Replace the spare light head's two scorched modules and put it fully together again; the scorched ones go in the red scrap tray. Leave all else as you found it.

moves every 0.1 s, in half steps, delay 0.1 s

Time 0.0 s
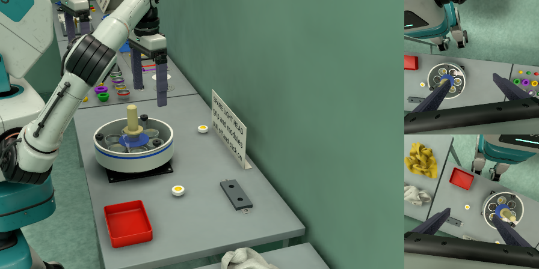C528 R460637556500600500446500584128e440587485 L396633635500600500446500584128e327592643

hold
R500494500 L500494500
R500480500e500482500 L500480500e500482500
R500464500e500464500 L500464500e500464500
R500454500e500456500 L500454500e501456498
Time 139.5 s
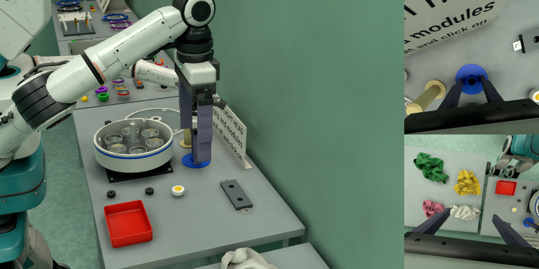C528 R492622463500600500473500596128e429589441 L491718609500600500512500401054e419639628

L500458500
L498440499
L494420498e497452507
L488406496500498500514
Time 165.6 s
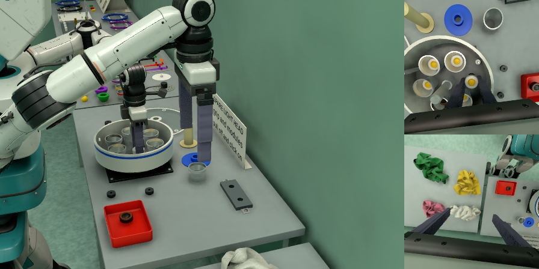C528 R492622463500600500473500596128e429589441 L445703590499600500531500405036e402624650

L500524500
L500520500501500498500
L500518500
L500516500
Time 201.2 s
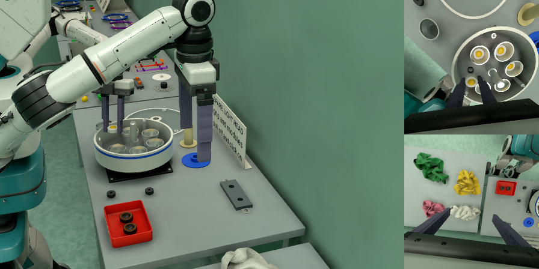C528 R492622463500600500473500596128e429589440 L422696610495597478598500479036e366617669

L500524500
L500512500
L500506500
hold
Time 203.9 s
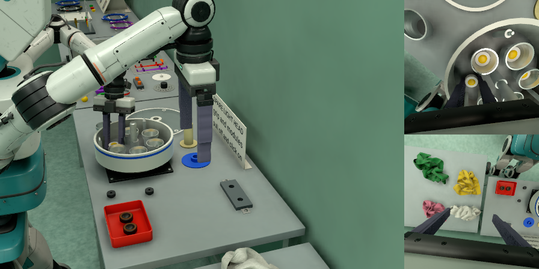C528 R492622463500600500473500596128e429589441 L422709610495597477598500479036e368623670

L503492503
hold
hold
L500500500500500500500
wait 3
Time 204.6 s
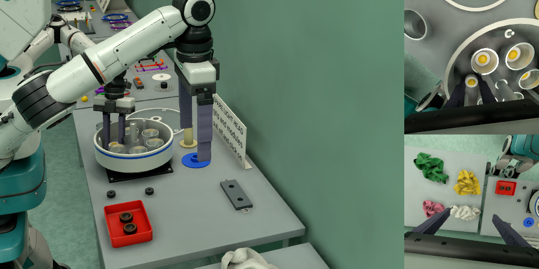C528 R492622463500600500473500596128e429589441 L422709610495597477598500479036e368623670

L500500500500500500514
hold
hold
hold
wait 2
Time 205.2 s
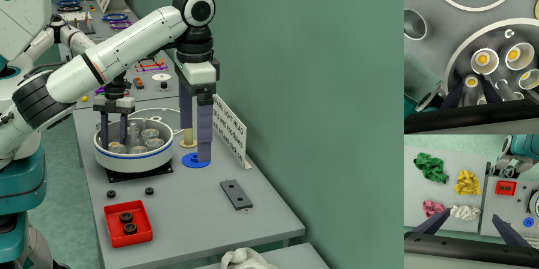C528 R492622463500600500473500596128e429589441 L422709610495597477598500479050e368623670

L500494500
L500482503
L500466503
L502450501
L502438501
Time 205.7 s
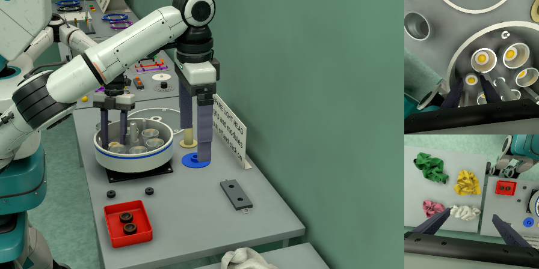C528 R492622463500600500473500596128e429589441 L422703610495597477598500479050e366621670

L500432503
L493436515503500500518
L483450540506500499500
L473468568508500499500
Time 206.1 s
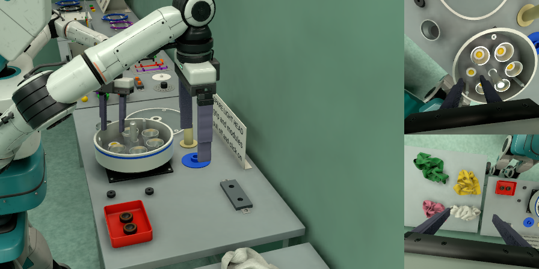C528 R492622463500600500473500596128e429589441 L421689613496598479598500479050e361619670

L464486589513500497500
L459500601515500497500
L460512604518500497500
L461526602520500498500
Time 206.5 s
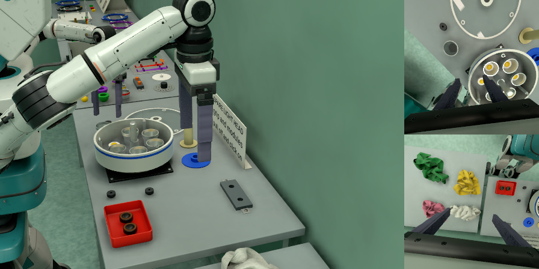C528 R492622463500600500473500596128e429589441 L413687633498599488598499479068e344627673

L460542597517500498500
L467554582514500499500
L477562554510500500500
L490560528
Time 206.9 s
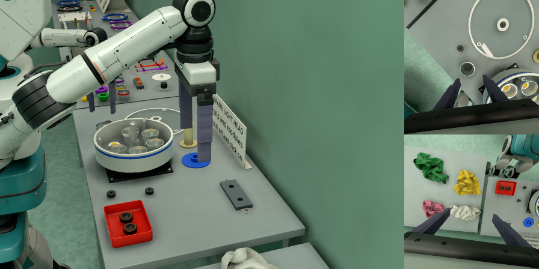C528 R492622463500600500473500596128e429589441 L406696652500600498598499479068e333635672

L497544510503500500500
L499524502
L500510500
hold
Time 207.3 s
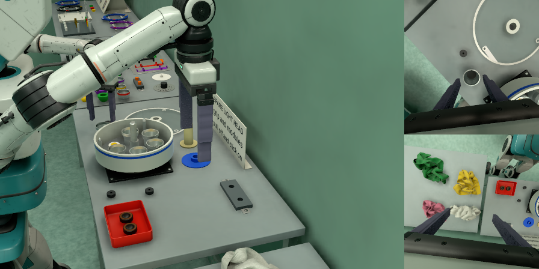C528 R492622463500600500473500596128e429589441 L405704654500600500598500479068e332636671

hold
L500510500
L500522500502500501500
L500530500
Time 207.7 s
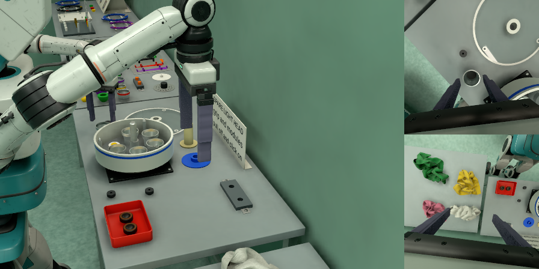C528 R492622463500600500473500596128e429589441 L405706654500600500598500479068e332636672

L500532500
L500526500
L500518500
L500508500
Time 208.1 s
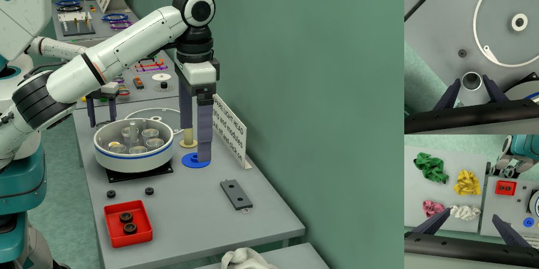C528 R492622463500600500473500596128e429589441 L405712654500600500598501479068e333636672

hold
hold
L500500500500500500486
hold
hold
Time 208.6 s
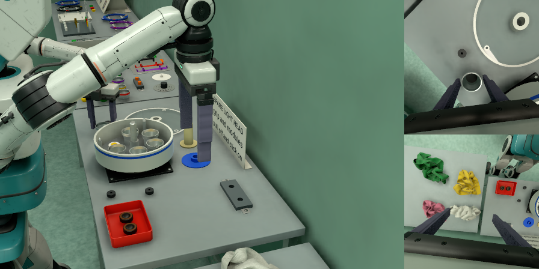C528 R492622463500600500473500596128e429589441 L405713654500600500598501479068e333636672

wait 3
L500500500500500500496
hold
hold
L500490500
L501476498
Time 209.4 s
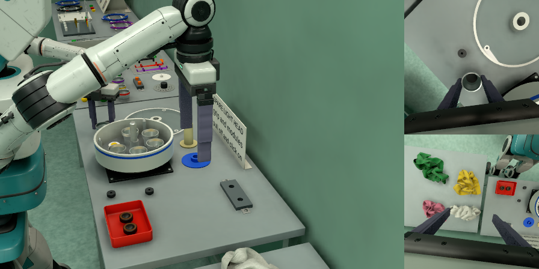C528 R492622463500600500473500596128e429589441 L405713654499600500598501479057e333636672

L501452496
L503430490
L509414479
L515406463
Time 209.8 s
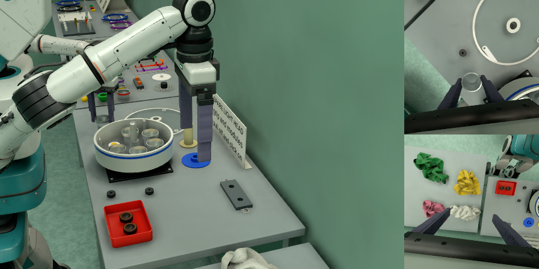C528 R492622463500600500473500596128e429589441 L405700652500600501598500479057e334635672

L524414442
L529428426e564448503
L535450412e574438498
L540472403e582438491
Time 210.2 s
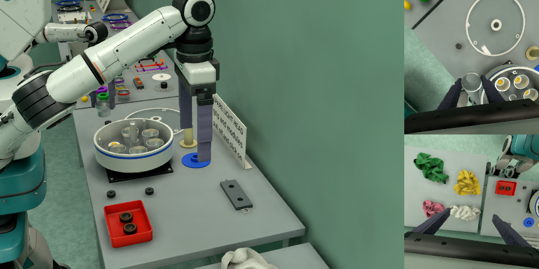C528 R492622463500600500473500596128e429589441 L411683639500600501598501479057e348624672

L542494398e589446485
L541510399e590454478
L534520417
L526528436
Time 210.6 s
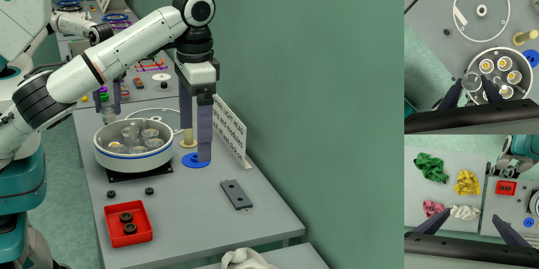C528 R492622463500600500473500596128e429589441 L419682617499600502598501479057e368613667

L516542464
L506552487
L501544498
L500526500
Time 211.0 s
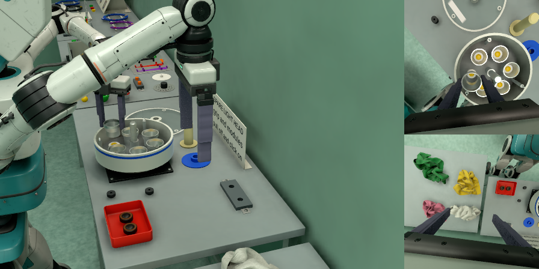C528 R492622463500600500473500596128e429589441 L422691610499600501598501479057e374615666

L499514502
hold
L502502501
hold
